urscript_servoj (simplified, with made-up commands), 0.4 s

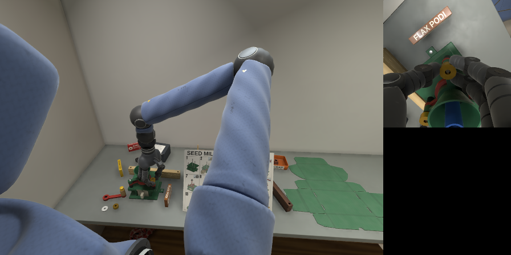R joints 114 11 -116 118 -61 11 49, 594 70 126, 0 0 -100, -82 57 0, 12, tips 0 -20 176, 15 13 177, -15 15 178. Torso joints 683. Base. Camera 10 -239 798, 84 16 -51, 19 -98 -1
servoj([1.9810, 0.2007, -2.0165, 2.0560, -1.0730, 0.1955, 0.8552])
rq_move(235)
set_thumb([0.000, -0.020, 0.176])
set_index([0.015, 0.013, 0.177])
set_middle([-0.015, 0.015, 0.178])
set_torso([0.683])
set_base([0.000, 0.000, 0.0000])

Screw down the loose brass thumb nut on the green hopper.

servoj([1.9806, 0.1944, -2.0143, 2.0560, -1.0774, 0.1894, 0.8819])
set_thumb([0.000, -0.022, 0.176])
set_index([0.015, 0.014, 0.178])
set_middle([-0.015, 0.017, 0.178])
set_base([0.000, 0.000, 0.0007])
